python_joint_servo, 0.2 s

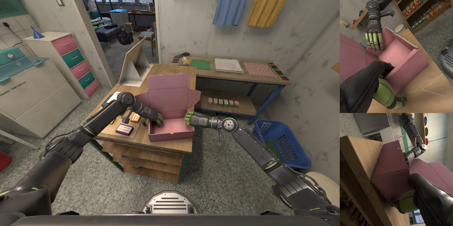R joints 21 40 -32 100 88 -39 -87, 506 -114 30, 62 30 -73, -4 94 35, 7, tips 15 38 123, 21 56 124, 4 62 125, -12 66 122, -26 74 109. L joints 49 31 -50 85 80 -76 -56, 493 105 19, 7 2 -100, 2 100 2, 67, tips 15 -6 124, 21 -88 125, 4 -88 125, -13 -89 121, -27 -88 110. Torso joints 446. Base. Head 0 48. Camera 98 1 563, 67 0 -74, 0 -100 0
right.servo_j([0.363, 0.695, -0.565, 1.753, 1.535, -0.686, -1.523])
right.gripper.move(0.007)
right.move_thumb(0.015, 0.038, 0.123)
right.move_index(0.021, 0.056, 0.124)
right.move_middle(0.004, 0.062, 0.125)
right.move_ring(-0.012, 0.066, 0.122)
right.move_little(-0.026, 0.074, 0.109)
left.servo_j([0.847, 0.543, -0.870, 1.479, 1.402, -1.320, -0.974])
left.gripper.move(0.067)
left.move_thumb(0.015, -0.006, 0.124)
left.move_index(0.021, -0.088, 0.125)
left.move_middle(0.004, -0.088, 0.125)
left.move_ring(-0.013, -0.089, 0.121)
left.move_little(-0.027, -0.088, 0.110)
torso.move(0.446)
base.move(0.000, 0.000, 0.000)
head.move(0.000, 0.839)

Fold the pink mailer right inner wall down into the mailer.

right.servo_j([0.345, 0.690, -0.563, 1.755, 1.529, -0.664, -1.542])
right.gripper.move(0.000)
right.move_thumb(0.017, 0.055, 0.116)
right.move_index(0.020, 0.050, 0.122)
right.move_middle(0.004, 0.059, 0.123)
right.move_ring(-0.013, 0.061, 0.121)
right.move_little(-0.028, 0.071, 0.109)
left.servo_j([0.846, 0.540, -0.878, 1.472, 1.386, -1.317, -0.971])
left.move_index(0.020, -0.088, 0.125)
left.move_middle(0.004, -0.089, 0.125)
left.move_little(-0.028, -0.091, 0.109)
base.move(0.007, 0.044, -0.086)
